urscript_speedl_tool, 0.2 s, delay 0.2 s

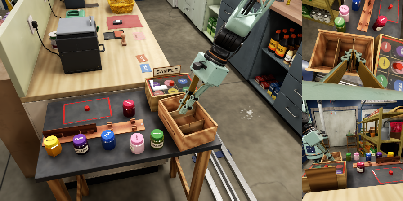R 139 663 732, -43 88 -17, -37 0 93, 2. Base. Camera 740, 0 64 76, 100 0 0

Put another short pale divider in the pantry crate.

speedl(in_tool([-0.009, 0.001, 0.020, 0.00, 0.00, 0.00]), a=5)
rq_move(255)
set_base([0.000, 0.000, 0.00])
